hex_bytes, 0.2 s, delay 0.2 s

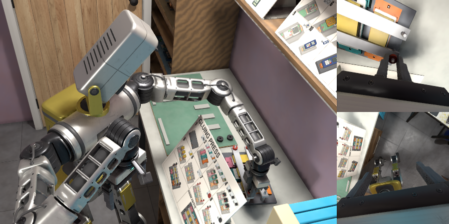R -71 792 581, 0 100 0, -60 0 -80, 110. L 380 1134 845, 0 100 0, 25 1 -97, 20. Base. Camera 1211, 3 66 75, 100 -5 0

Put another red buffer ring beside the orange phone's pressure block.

80080080080080080000080280380680A7F77FEAE4800800800
